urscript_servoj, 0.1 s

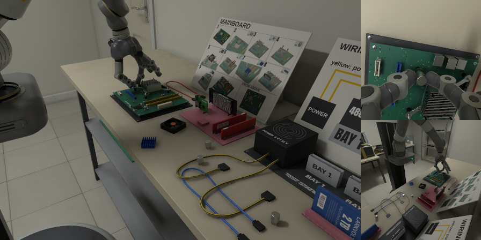R joints 20 38 59 121 -70 49 51, 501 222 59, 17 3 -99, 97 19 17, 11, tips 0 -19 176, 30 103 173, 0 16 178, -30 100 174. Torso joints 700. Camera 143 -760 434, 44 76 -47, 86 -51 -2
servoj([0.3568, 0.6572, 1.0233, 2.1126, -1.2272, 0.8622, 0.8910])
rq_move(236)
set_thumb([0.000, -0.019, 0.176])
set_index([0.030, 0.103, 0.173])
set_middle([0.000, 0.016, 0.178])
set_ring([-0.030, 0.100, 0.174])
set_torso([0.700])

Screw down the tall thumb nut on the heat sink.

servoj([0.2908, 0.6321, 0.9706, 2.0952, -1.2050, 0.8845, 1.1159])
rq_move(255)
set_thumb([0.000, -0.017, 0.175])
set_index([0.030, 0.104, 0.172])
set_middle([0.000, 0.014, 0.177])
set_ring([-0.030, 0.101, 0.174])
